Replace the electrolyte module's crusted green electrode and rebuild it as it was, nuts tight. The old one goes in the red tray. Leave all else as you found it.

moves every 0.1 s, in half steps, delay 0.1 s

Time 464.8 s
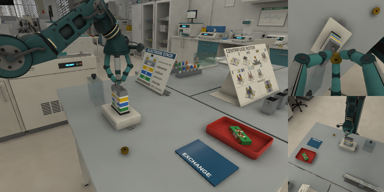C524 R470548403501600499422500438020t500482651i515509651m484509652e417516344

R474496563501484502500
R485506537501490502500
R494518516502496499500
R497516503
hold
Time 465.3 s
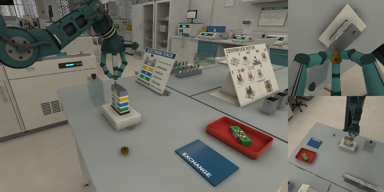C524 R465550415501600500429500430020t500482651i515509651m484509652e417513351

hold
hold
R502506499
R504510499501498502500
R504510499i489494495m513492493
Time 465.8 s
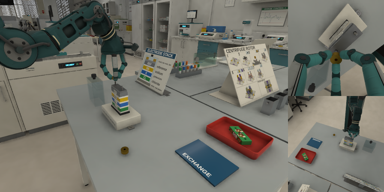C524 R465551415501600500429501430020t500482651i515509651m484509652e417513351

R502508499
R500508500
R500510500
hold
hold
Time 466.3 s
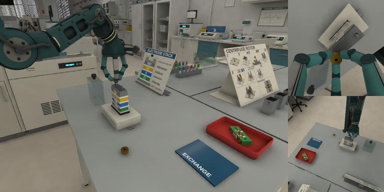C524 R466552415500600501429501429019t500482651i516509652m485509652e417513350

R500502500
R500496500
R500492500
R500488500
hold
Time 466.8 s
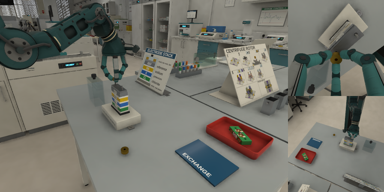C524 R466551415500600501429500429020t500482651i516509652m484509652e417513350

hold
hold
hold
R500506500498500501500
R498510501
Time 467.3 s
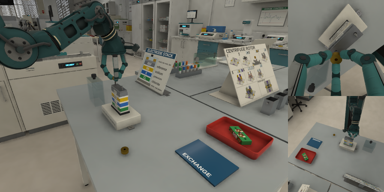C524 R466551415500600500429500429020t500482651i516509652m484509652e417513351

R498512501
R498512501
R499508498500502500500
hold
hold
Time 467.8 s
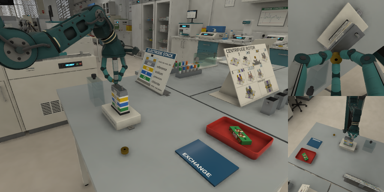C524 R466553415500600500429500430020t500482651i516509652m484509652e417513350

R500504500
R502508499499498498500
R502510499
R500508500500508500500
R500504500500546500500
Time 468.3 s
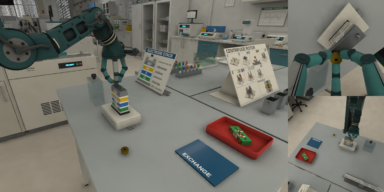C524 R466555415500600500429500429020t500482651i516509652m484509652e417514350

R502502499500588500500
R502500499500610500500
R502500499499614498500
R502500499498614499500
R502500499498616501500
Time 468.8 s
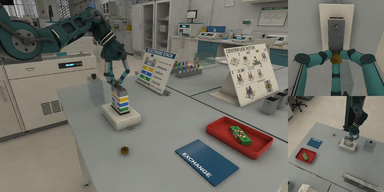C524 R465555415500600500400500504019t500482651i515509652m484509652e416510357

R502500499500616500500
R502500499499608498500
R502498499498568499500
R504498499498526501500
hold
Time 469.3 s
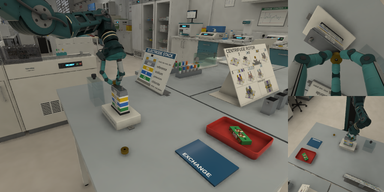C524 R465555415501600499435501576020t500482651i516509652m484509652e422496370

hold
R502500499502498501500t500506498i491495496m510494495
R502500499502490501500t500502499i497498498m504498498
R502500499502456501500t500499500i501500500m499500500
R502500501502422499500t500499500i501501500
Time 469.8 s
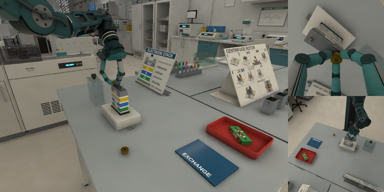C524 R465555415500600499432500573021t500481652i517510652m484509652e422496370

R500502500500404500500t500498500i501501500m498501500
R499500498500402500500t500497500i501501500m498501500
R499500498502402499500t500495500i504502500m495503500
R502500499502402499500t500495500
R500502500502402499500t500496501i504502500
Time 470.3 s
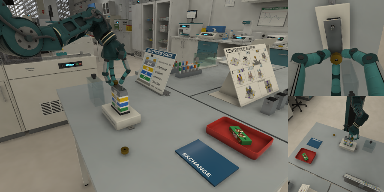C524 R466555415500600499400500497030t500477652i520512652m480512652e417508359

R497500497502408499500
R483498474502442499500
R469494454
R471496454500496500500
R477500467
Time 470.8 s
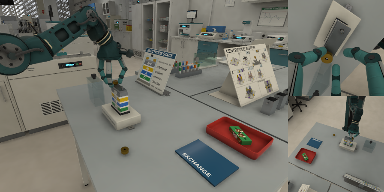C524 R462554409501600500415501447041t500467654i523513652m477513652e413516348

R477502485t500508497
R480500501t500506498
R483502515t500502499
R490502523t500499500
R494502533t500497501
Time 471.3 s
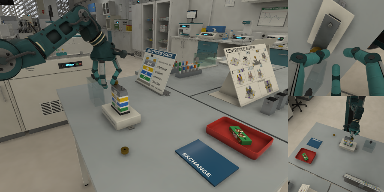C524 R458554407501600500415500447034t500477651i523513652m477513652e410518345

R498500538t500494502
R506500538t500491504
R515502531t500488504
R522502519t500486505
R525502500t500486504
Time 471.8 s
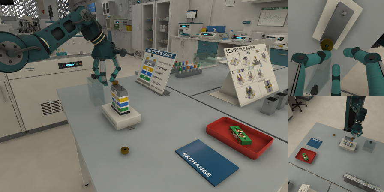C524 R457554415500600500415500447033t500478651i523513652m477513652e411515350

R523502484t500490503
R519500470
R511500464t500499500
R502502462t500504499
R495502466t500509498
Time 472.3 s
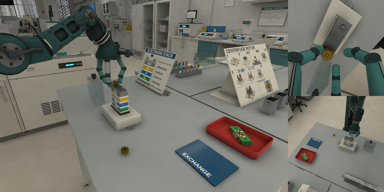C524 R462554411501600500415501447045t500461655i523513652m477513652e413516348

R488502472t500512498
R483502484t500513497
R481500499t500511497
R481500515t500507498
R488500524t500501500
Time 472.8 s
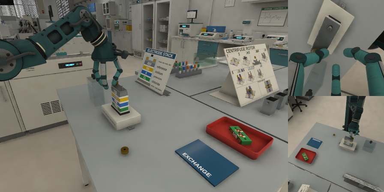C524 R458555407501600500415500447035t500475652i523513652m477513652e410518344

R492500533t500497501
R499502535t500494502
R507502533t500491502
R514502527t500489503
R521500517t500487504
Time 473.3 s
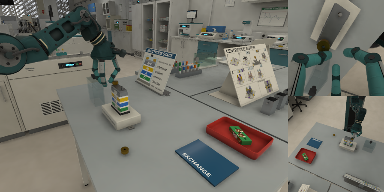C524 R456555414500600500415500447031t500481650i523513652m477513652e411516349

R525502501t500487504
R525502485t500489503
R519502470
R512500461t500498501
R504502460t500503500
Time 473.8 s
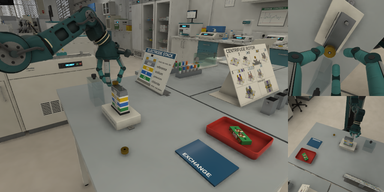C524 R461555413501600500415501447043t500463654i523513652m477513652e413515349

R494502464t500508499
R488502470t500511498
R483502484t500512497
R481500499t500511497
R483500515t500507498
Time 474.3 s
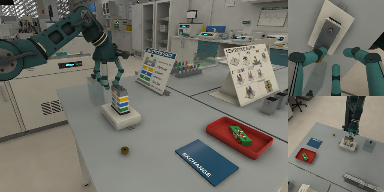C524 R459555406501600500415500447037t500472653i523513652m477513652e411518344

R488502524
R492502533
R499500535t500497501
R507500533t500494502
R514502527t500491503
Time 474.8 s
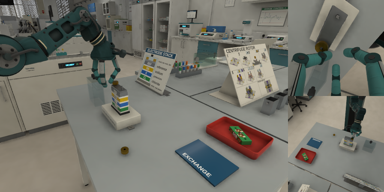C524 R456555412500600500415500447030t500482649i523513652m477513652e410517348

R519500516t500488504
R523500500t500487504
R524502483t500488504
R522502473t500491503
R517504471
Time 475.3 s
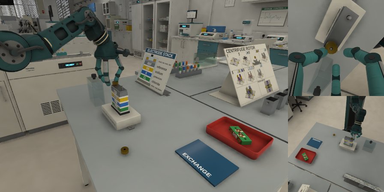C524 R460555415501600500416501446040t500468654i523513652m477513652e412515350

Rt500502500
R499502490t500505499
Rt500508498
Rt500510497
R498502494t500511497
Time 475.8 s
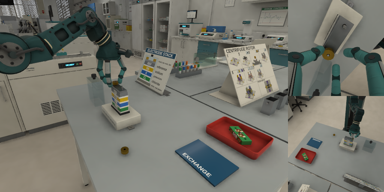C524 R462555412501600500415501447043t500464655i523513652m477513652e413516349

R499500480t500512497
R496500468t500513496
R490500463t500515496
R483500469t500516495
R477500483t500515495
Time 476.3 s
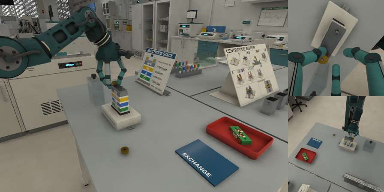C524 R462555407501600500415501447037t500472653i523513652m477513652e412517346

R479500499t500506498
R485502514t500495502
R492502523t500492503
R496500530
R499500533t500493502
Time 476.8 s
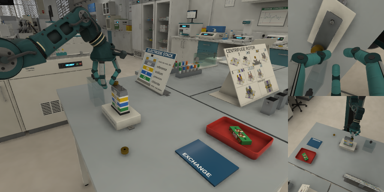C524 R457555409500600499415500447032t500480650i523513652m477513652e410518345

R506500536t500491503
R512502530t500488504
R522500519t500486505
R525502501t500486504
R524502483t500489503
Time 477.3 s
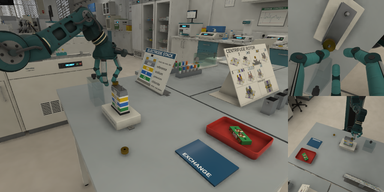C524 R458555416500600500415500447036t500474652i523513652m477513652e412515350

R519500470500500500500
R512498461t500499501
R504500460t500504499
R495502466t500508498
R488502472t500511498
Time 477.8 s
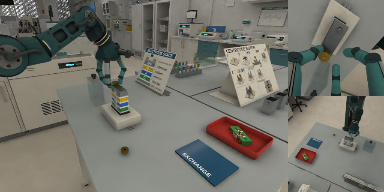C524 R462555409501600500415501447044t500461655i523513652m477513652e412517347

R483502484t500513497
R481500497t500513497
R483498513t500507498
R486500525
R494502531t500498500
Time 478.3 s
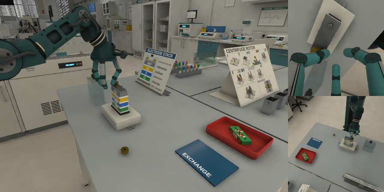C524 R458555408500600500415500447034t500478651i523513652m477513652e410518345

R499500535
R507500533t500491503
R514500527t500489504
R519500518t500486505
R524500506t500484505
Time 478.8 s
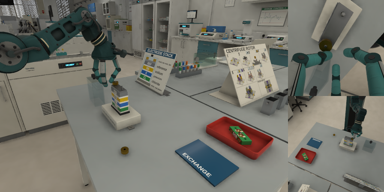C524 R457555414500600499415500447031t500482649i523513652m477513652e411515350

R528500488t500484505
R528500474t500483505
R528500459t500482505
R529502447t500482504
R528504441t500483504
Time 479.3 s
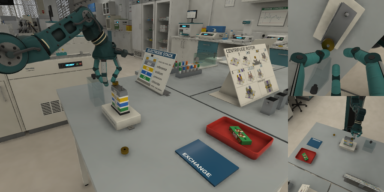C524 R457555414499600502417500444035t500475652i523513652m477513652e412516349

R529504438
R528504443
R525506448t500493501
R523506461t500496501
R522506473t500499500
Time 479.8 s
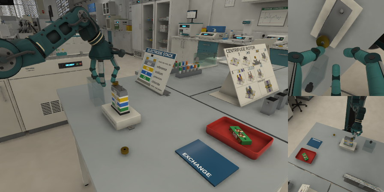C524 R455554413500600502418501442043t500464654i523513652m477513652e410518344

R521506486t500501500
R520506499t500502500
R521504507t500502500
R522504511t500501500
R525504508
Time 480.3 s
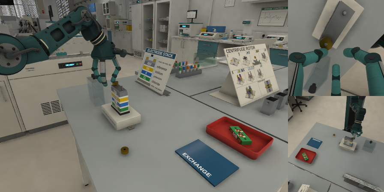C524 R456554414499600501417500444036t500473653i523513652m477513652e411516348

R525504500
R525502485t500492503
R526502474500500500500t500490503
R535502478499490498500t500490503
R544504486498480499500t500489503
